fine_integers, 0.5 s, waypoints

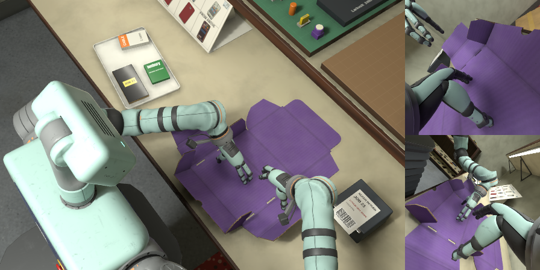R 439 -128 133, 1 9 -100, 9 99 9, 81, tips 13 -9 103, 18 89 104, 3 89 106. L 435 26 12, 1 -3 -100, -21 98 -3, 81, tips 13 11 102, 17 -89 104, 3 -91 105. Base. Camera -35 -470 1312, 31 42 -85, 81 -59 0
43906,-12769,13309,1451,31298,1355,8060,1283,-918,10340,1754,8867,10438,343,8884,10562,43509,2559,1241,-3351,31135,-497,8060,1291,1097,10183,1749,-8901,10425,332,-9052,10485,0,0,0

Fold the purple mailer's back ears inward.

46479,-12379,12034,1052,32232,1110,3887,1301,1870,10443,1743,6623,10552,348,6617,10557,43562,2689,259,-3411,31163,-586,7302,1195,404,10282,1735,-8941,10441,232,-8152,10685,-1,2,-2
